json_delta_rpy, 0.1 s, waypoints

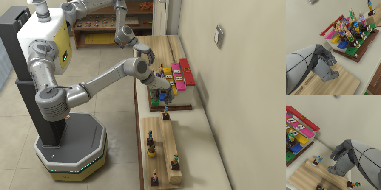R 668 -364 252, 3 0 -100, 99 13 3, 28, tips 15 29 134, 25 72 135, 7 72 136, -11 73 131. L 589 123 101, 20 -7 -98, -93 31 -21, 27, tips 15 -29 134, 25 -72 135, 6 -73 135, -11 -73 131. Base. Camera 605 -1189 1045, -2 73 -68, 100 4 1

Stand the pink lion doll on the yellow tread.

{"right": {"position": {"x": -6.4, "y": -79.9, "z": -7.6}, "rotation": {"roll": -0.6, "pitch": -1.5, "yaw": 1.6}, "thumb": {"thumb_x": 0.1, "thumb_y": -0.1, "thumb_z": 0.0}, "index": {"index_x": 0.0, "index_y": 0.1, "index_z": 0.0}, "middle": {"middle_x": 0.0, "middle_y": -0.1, "middle_z": -0.2}, "ring": {"ring_x": 0.0, "ring_y": -0.5, "ring_z": 0.0}}, "left": {"position": {"x": 0.2, "y": 0.8, "z": -0.2}, "rotation": {"roll": 0.1, "pitch": 0.0, "yaw": 0.0}, "thumb": {"thumb_x": -0.3, "thumb_y": 0.8, "thumb_z": 0.1}, "index": {"index_x": 0.0, "index_y": 0.5, "index_z": 0.2}, "middle": {"middle_x": 0.0, "middle_y": 1.7, "middle_z": -0.5}}, "base": {"forward": 0.0, "left": 0.1, "turn_left": 0.0}}
